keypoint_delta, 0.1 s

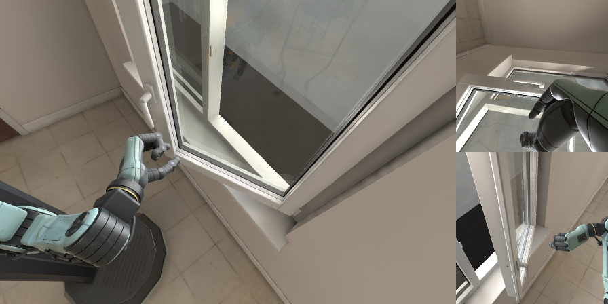R -112 485 287, 62 52 58, -61 -15 78, 15, tips 20 31 148, 21 79 150, 8 52 90, -14 48 80. Camera 1687, 7 85 53, 100 -9 0

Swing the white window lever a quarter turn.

R470540514476468553469474533t500501500i500502500m499500500r500500499
